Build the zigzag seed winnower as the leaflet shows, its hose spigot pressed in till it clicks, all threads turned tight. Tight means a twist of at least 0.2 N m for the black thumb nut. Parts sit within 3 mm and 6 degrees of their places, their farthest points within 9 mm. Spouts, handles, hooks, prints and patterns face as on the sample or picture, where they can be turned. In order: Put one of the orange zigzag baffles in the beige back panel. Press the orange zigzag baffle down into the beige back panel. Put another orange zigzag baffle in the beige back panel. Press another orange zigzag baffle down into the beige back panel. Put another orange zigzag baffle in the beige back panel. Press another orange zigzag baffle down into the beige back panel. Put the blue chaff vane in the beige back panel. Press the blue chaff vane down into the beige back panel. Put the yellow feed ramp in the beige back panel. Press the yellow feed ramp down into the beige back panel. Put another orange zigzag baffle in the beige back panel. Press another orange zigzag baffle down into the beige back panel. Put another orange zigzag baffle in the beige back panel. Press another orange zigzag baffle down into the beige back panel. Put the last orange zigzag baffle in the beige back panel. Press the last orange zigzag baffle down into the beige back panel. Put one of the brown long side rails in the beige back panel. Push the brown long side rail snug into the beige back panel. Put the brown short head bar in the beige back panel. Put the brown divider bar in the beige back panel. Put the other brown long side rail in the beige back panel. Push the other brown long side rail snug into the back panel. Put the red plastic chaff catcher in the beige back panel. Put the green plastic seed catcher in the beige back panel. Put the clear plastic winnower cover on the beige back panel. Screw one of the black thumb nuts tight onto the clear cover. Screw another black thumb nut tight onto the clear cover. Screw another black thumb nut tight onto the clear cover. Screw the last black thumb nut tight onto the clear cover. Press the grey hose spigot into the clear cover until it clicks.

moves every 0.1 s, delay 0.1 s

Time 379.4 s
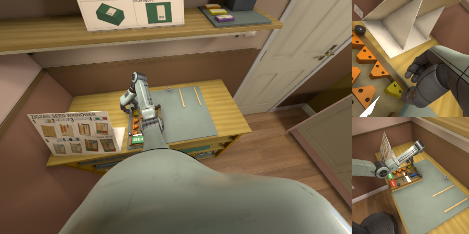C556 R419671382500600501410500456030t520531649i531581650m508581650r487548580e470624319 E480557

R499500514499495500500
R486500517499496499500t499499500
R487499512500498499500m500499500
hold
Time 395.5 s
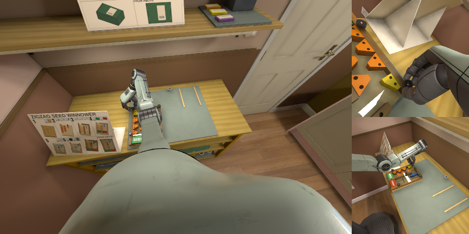C556 R416671388501600500411500455014t520539648i532573650m507571649r487549576e467615325 E480557

R500500500500524500500r500500497
R499500500500528500500r500500497
R499500500501530500500r500501497
R499500501501531501500
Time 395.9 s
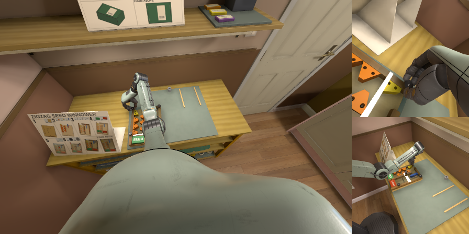C556 R416671388501600499400501493013t515539648i531571650m508572649r487549572e471629315 E480557

R499500501500531501500t510532487i497486494r500501497
R499500502500531500500
R499500502501531500500t514531488i497487495m499484493r500501498
R500499502501531500500
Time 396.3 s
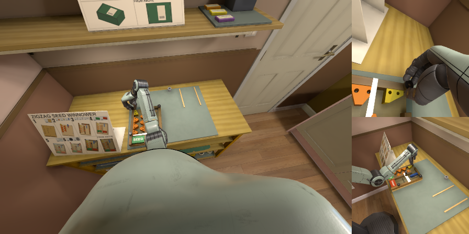C556 R416671387500600499408500538012t511540648i532569649m509573649r487550569e473639304 E480557

R500499503500531500500t517532488r500502499
R500500503500531499500
R500499503501529499500t519532487m498483492
R501499503501523500500
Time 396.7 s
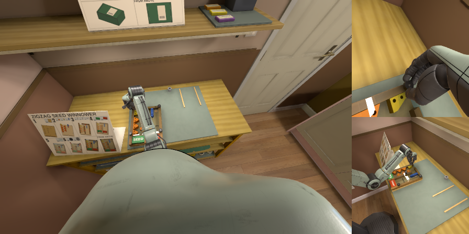C556 R416671388500600499432501574012t510540647i532568649m509573650r487552568e472644295 E480557

R501499503501515500500t521532487
R501499503501508500500
Rt523533487i496488495
R501499503500502499500
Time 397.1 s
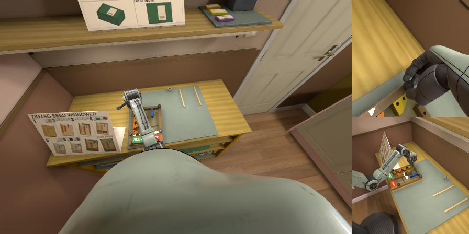C556 R416671387499600500442500581012t510540647i532568649m508573650r487552568e471645293 E480557

Rt525533487
hold
Rt516521494i497492497m500489496
Rt503504499i499499499m500498499
